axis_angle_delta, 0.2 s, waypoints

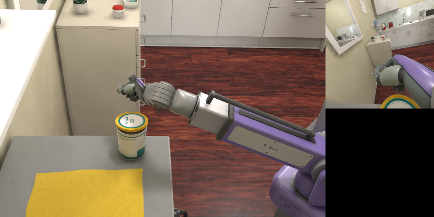R 349 -634 1035, 43 -67 -61, -84 -54 0, 0, tips 35 65 100, 18 32 75, 5 29 74, -8 26 69, -19 29 64. Camera 1023 169 1818, -58 -52 -63, -69 73 3

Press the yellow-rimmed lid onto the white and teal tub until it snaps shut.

position: -1.5 -3.1 -3.1; thumb: -0.1 0.0 0.0; index: 0.0 0.0 0.1; middle: 0.0 0.0 0.0; ring: 0.0 0.0 0.0; little: 0.1 0.0 0.0
